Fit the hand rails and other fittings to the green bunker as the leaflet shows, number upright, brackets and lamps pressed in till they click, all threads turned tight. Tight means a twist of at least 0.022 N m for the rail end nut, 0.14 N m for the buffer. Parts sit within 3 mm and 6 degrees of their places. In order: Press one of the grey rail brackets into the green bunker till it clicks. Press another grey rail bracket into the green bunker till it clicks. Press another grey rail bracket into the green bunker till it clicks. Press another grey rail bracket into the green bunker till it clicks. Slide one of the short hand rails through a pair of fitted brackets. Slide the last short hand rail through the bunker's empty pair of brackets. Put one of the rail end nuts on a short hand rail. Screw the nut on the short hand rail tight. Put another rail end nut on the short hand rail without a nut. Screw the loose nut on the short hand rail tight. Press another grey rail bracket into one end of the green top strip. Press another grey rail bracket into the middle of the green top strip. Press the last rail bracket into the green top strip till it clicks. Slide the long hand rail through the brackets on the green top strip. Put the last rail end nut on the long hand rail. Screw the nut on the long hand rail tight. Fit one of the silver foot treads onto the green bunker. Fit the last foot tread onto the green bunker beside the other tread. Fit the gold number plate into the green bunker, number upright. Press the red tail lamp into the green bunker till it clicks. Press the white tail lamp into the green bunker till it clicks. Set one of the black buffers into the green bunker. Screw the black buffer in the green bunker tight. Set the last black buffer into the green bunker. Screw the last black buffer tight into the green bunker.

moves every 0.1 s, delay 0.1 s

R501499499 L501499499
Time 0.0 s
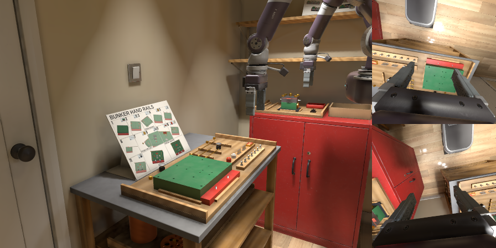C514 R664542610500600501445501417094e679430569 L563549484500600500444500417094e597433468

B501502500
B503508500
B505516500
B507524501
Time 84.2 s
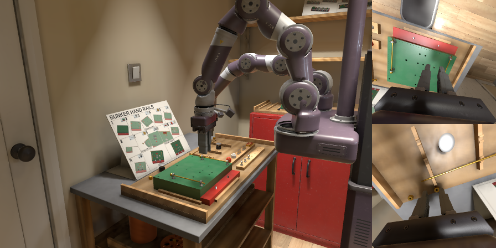C514 R530608611495600504432500427027e578509575 L517581473501600500454500411020e552464462

R500503500
R501501500
hold
hold
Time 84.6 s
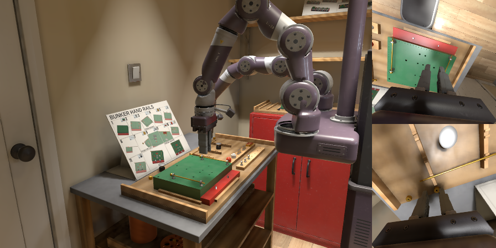C514 R530611611495600505432500427027e577512576 L517581473501600500454500411020e552464462

hold
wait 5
R498501497
R496505496500500501500
R497509497
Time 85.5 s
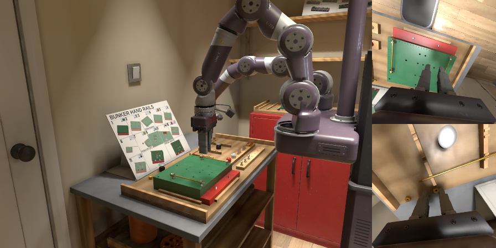C514 R529611611494600505432500427027e577512575 L517581473501600500454500411020e552464462

R499510498
R500508499
R500504500501499500472
hold
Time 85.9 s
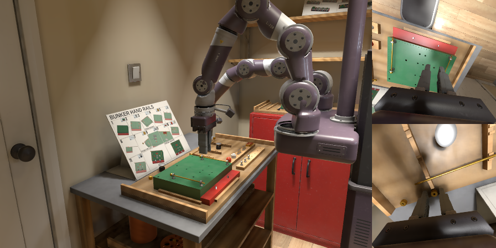C514 R528615610494600505432500427027e576515575 L517581473501600500454500411020e552464462

hold
hold
R501498499
R501491499500502500500
R501482497499505500500
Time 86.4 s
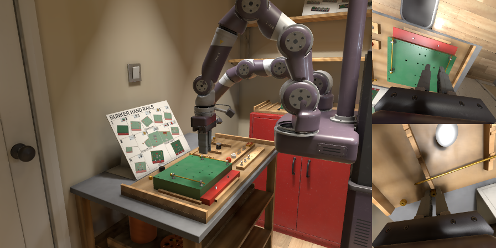C514 R528615610494600506432500426014e576515575 L517581473501600500454500411020e552464462

R503477482499512500500
R505478464499520500500
R506480453498524500500
R507483449497525499500
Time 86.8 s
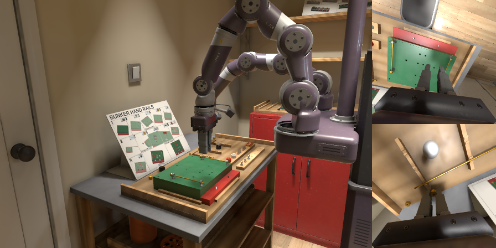C514 R529607603494600506420499439014e577505570 L517581473501600500454500411020e552464462

R507485447497525499500
R507486447497525499500
R507485447497525499500
R508485447498525499500
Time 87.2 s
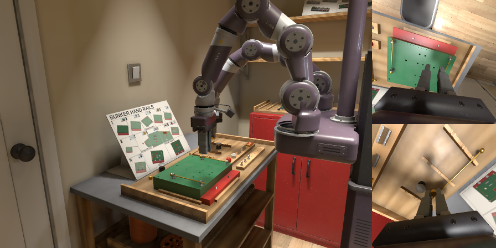C514 R532601581497600504404498473014e578493558 L517581472501600500454500411020e552464462

R508485447498525500500
R507485449497525500500
R507487454497522499500
R506489461498518499500
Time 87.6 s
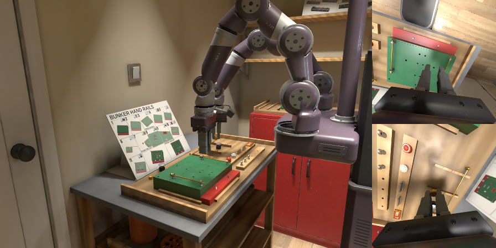C514 R536595559498600503400498510014e580484546 L517581472501600500454500411020e552464462

R504492473498513500500
R502495483498508500500
R502498492499504500500
hold
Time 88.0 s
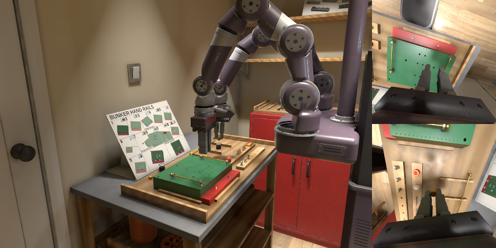C514 R537591546499600500404499529014e582481539 L517581472501600500454500411020e552464462

hold
B499500500
B492500500
B479500500
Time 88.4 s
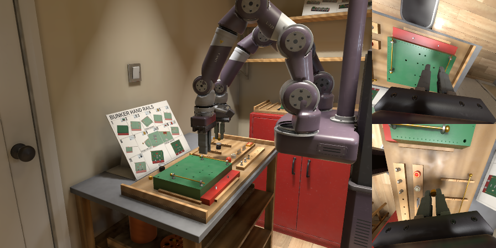C514 R538591545499600500405499531014e582481539 L517581472501600500454500411020e552464462

B465500500
B453500500
B444500500
B440500500
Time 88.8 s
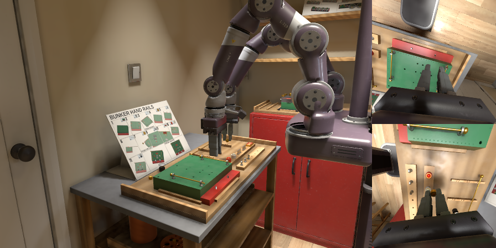C514 R549591538499600500405499530014e594480531 L528581465501600500454500411020e564464454

B441500500
B447500500
B456500500
B467500501
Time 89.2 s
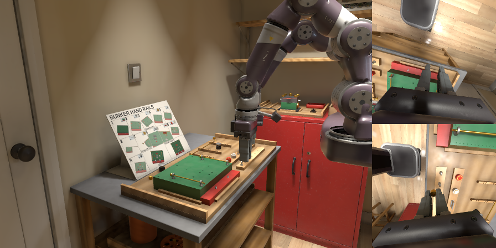C514 R571591524499600500405499530014e614481517 L550581451500600500454500411020e584464440

B481500501
hold
hold
hold
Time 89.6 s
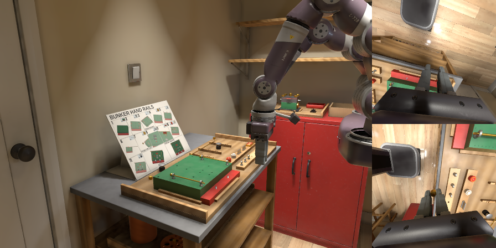C514 R579591518498600501405498530014e622481512 L558581445500600500454500411020e592464435

hold
hold
hold
hold
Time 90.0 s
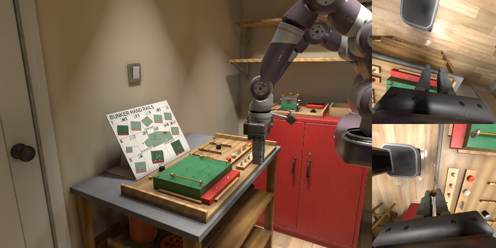C514 R577591519499600500405499530014e622480512 L557581446501600500454500411020e592464435

hold
hold
hold
R500498497500503500500 L500500506
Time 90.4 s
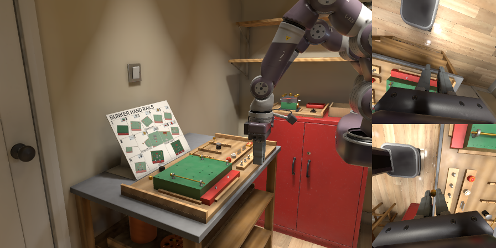C514 R577591519499600500405499530014e622481512 L557581446501600500454500411020e592464435

R498498495500507500500 L497503515500501500500
R494497492500513500500 L491507528500502500500
R490497488500516503500 L487509540
R483496478500507516500 L485511547500502501500
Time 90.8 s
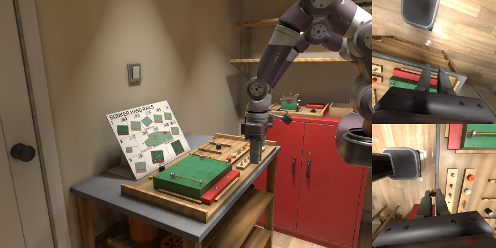C514 R576591517499600500409499540014e622481511 L555583452501600500453500412020e589467439

R476495469502496529500 L485511549501503501500
R475497468502492536500 L485511550501503501500
R476500470501493538500 L485511551501502500500
R477504475501498539500 L484512552501502500500
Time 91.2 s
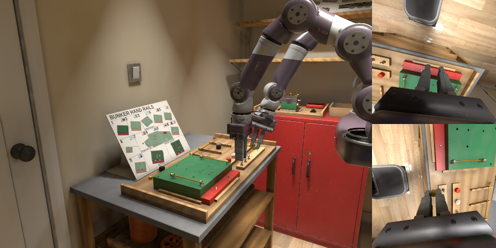C514 R567590505464593500415467542014e626478504 L547588473501600499450499413020e582475452

R477507476500504538500 L484513551501503501500
R480510484499513534500 L484512549501503501500
R485512490496522530500 L485511545501502501500
R489512495494526528500 L490510533501502501500
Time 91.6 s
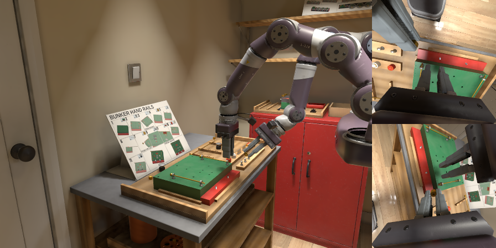C514 R557593495422563504446430547014e622491496 L539594495501600499447499415020e577487464

R492512498492527526500 L495508519
R493511501490527526500 L498505508
R494510502489526526500 L500503502
R494510503488524526500
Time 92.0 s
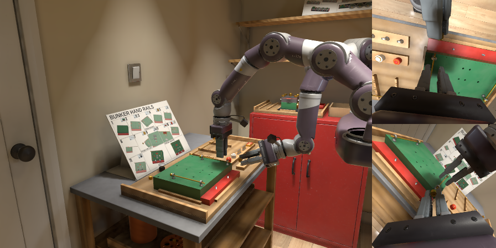C514 R551598494411532531498428569014e618513481 L536598504500600499445499416020e575494470

R495508504488521525500
R498506504491515520500
R499503503495509513500
R501501502498504507500
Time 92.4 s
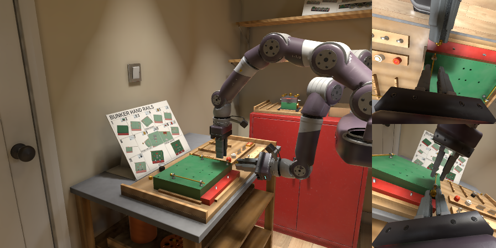C514 R549602495416510554542448574014e617532473 L536598504500600499445500416020e575494470

R501499501
hold
hold
hold
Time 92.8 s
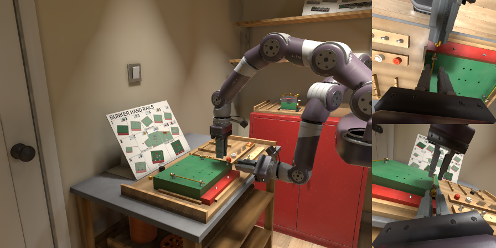C514 R548602496418506557548452574014e617535473 L536598504500600499445500416020e575494470

hold
L502499501
hold
L502499501
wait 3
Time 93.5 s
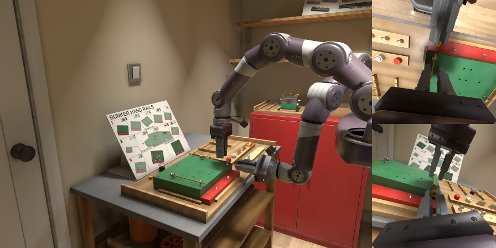C514 R548602496418506557547452574014e617535473 L536598505500600499445500416020e575494470

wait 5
R501499501 L501503502
R500499502 L501508503
R498499503500501500500 L502511502
R497499503 L502511501
R497499503 L502507500
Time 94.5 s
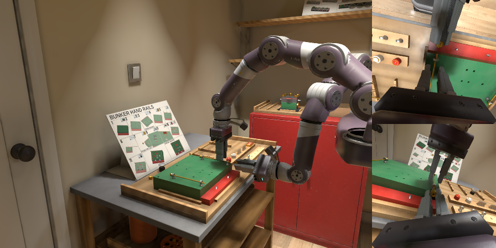C514 R548602496418506557548452574014e617535473 L536601505500600499445500416020e574497471

R498499503 L501503500500500500480
R498498503
R499498502
hold
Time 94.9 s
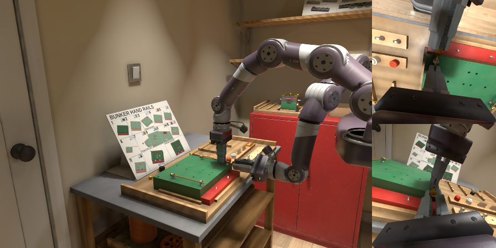C514 R546602498418506557548452573014e616535474 L536604505500600499445500416003e574498472

hold
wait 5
R500499501498500501500
R499499502497500502500
R499499502495500503500
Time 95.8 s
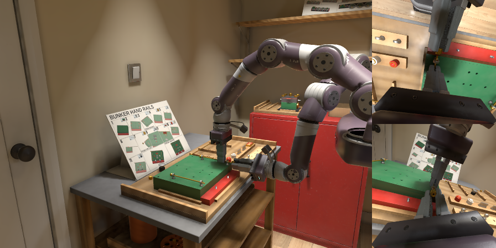C514 R546602498418506557548453574014e616535474 L536604505500600499445500416003e574498472

R499500502494500504500
R499499502493500505500
R499499502493500505500
R499499501494500505500
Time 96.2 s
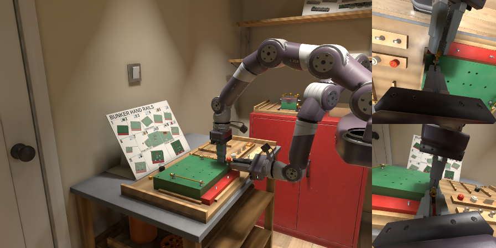C514 R545602499418507557551462578014e616535475 L536604505500600499445500416003e574498472

R499499501494500505500
R499499501494500504500
R499499501495500503500
R500499501497500502500
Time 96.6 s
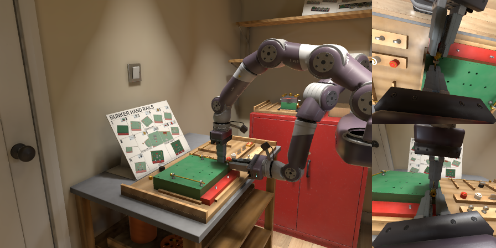C514 R543602499417507556553474581014e616535476 L536604505500600499445500416003e574498472

hold
hold
L502501500
R501499500500500500510 L502502500
R501499500500500500505
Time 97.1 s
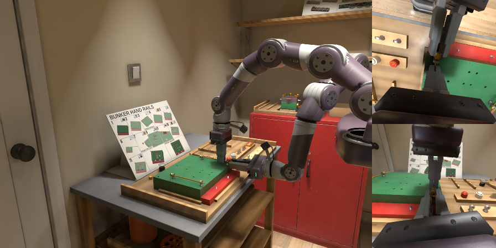C514 R543602499417507556553476581014e616535477 L536604505500600499445499416003e574499472

R501498500500500501500 L502503500
R500492499502499504500
R499487498504498506500
R498490497503498504500
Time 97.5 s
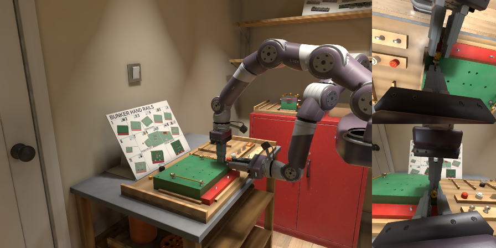C514 R543601499417504556553477581019e616536476 L536604505500600499445499416003e573499472

R499498497
R501510500
R503517503
R505513505500500500500
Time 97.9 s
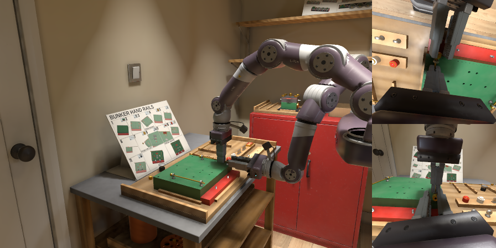C514 R543600498416500555553476581020e616538477 L536604505500600499445499417003e573499472

R505502506
R503489503
R499481499
R498486496
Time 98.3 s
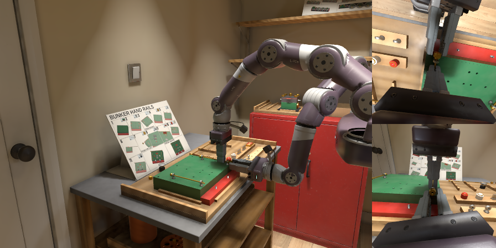C514 R544602500416500554553476582020e616539477 L536604505500600499445500416003e574499472

R497497495
R499509498
R503517503
R505513505
